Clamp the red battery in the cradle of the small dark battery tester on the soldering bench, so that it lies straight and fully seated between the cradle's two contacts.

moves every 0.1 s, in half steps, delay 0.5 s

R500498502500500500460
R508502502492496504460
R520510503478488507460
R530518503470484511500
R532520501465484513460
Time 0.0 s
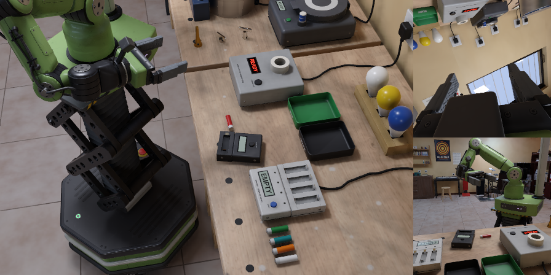C549 R473702488579517559442490581094e390654476

R530522501465484513466
R528522501465482513500
R526524499465482513500
R526526497465482513500
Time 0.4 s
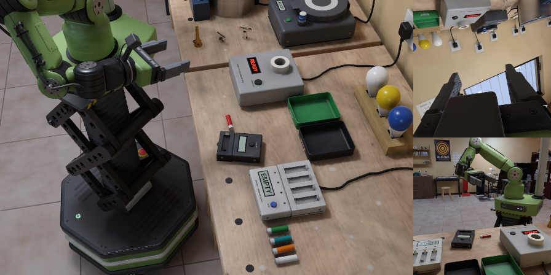C549 R476704489575525561438496578076e393652476

R526526499465484513500
R526526499465484513500
R524528497465484513500
R522528497465482513500
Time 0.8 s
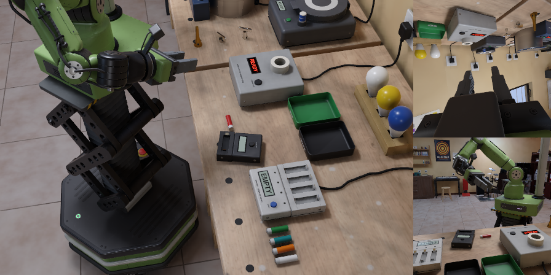C549 R482709488564547561428508569034e404646479

R522528495465482513500
R522528495465484513500
R520530495465484513500
R520530495465482513500
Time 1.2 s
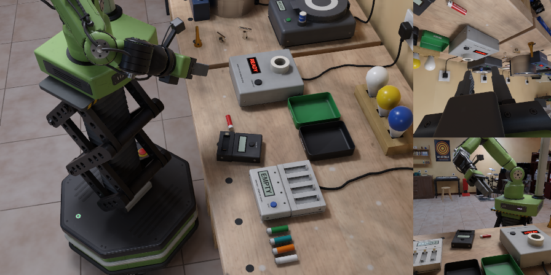C549 R488715488551567554419517556034e415641484

R520530495465482513500
R518530493465484513500
R518530493465484513500
R516530493465484513500
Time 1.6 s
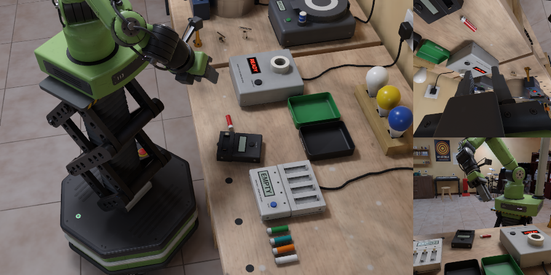C549 R493722486538583541411521540034e426637490

R516530493465482513500
R514532493465482513500
R514532493465484513500
R512532493465484513500
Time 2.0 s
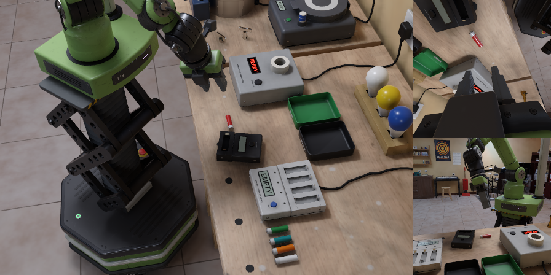C549 R498729485526594523405520523034e437635498

R510532492465482513500
R510532492465482513500
R508532492468484511500
R506530492472486509500
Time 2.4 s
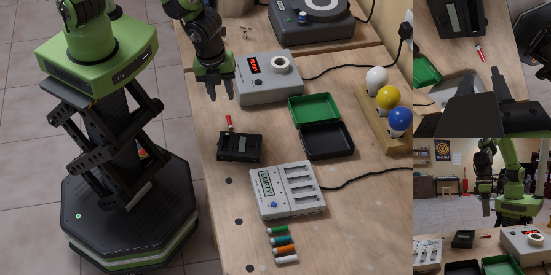C549 R502736483515599502401515506034e447636505

R502522494480490507500
hold
R498500500
hold
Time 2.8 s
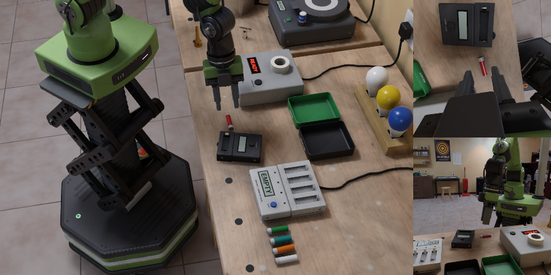C549 R505743482507597479401505490034e458640513

hold
hold
hold
R496496500
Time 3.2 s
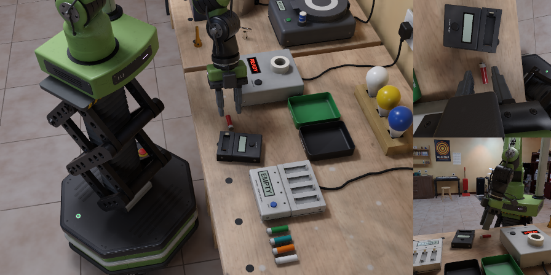C549 R506747481505594467401500484034e464643518

R494496500
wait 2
R498500498500500500494
R500512492
R503528488
R500538490
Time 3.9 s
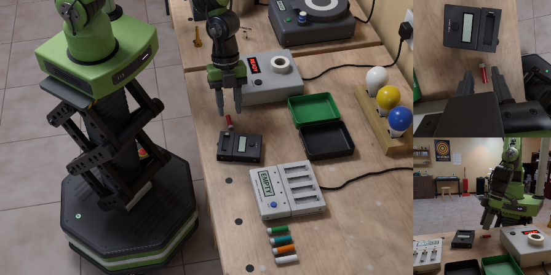C549 R505747481505594468401500484034e464643518

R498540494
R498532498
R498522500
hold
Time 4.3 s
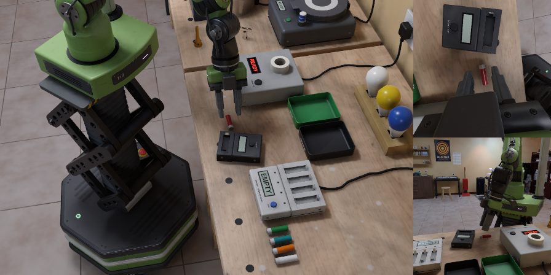C549 R506749480505594468401500484033e465644517

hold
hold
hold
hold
